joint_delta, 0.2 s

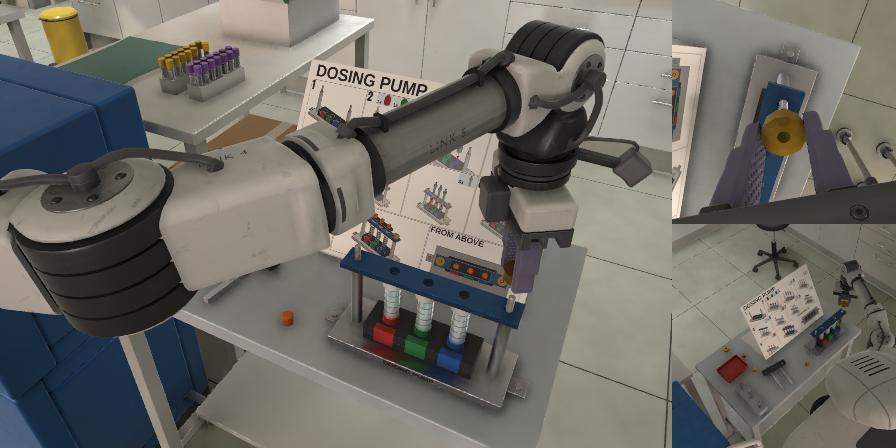R joints 83 98 -87 57 92 -94 -147, 632 -547 189, 2 -6 -100, -85 -52 2, 29. Torso joints 690. Base. Camera 167 -597 579, 68 41 -61, 50 -86 -1

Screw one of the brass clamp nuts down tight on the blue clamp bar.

R531486499567474541535492
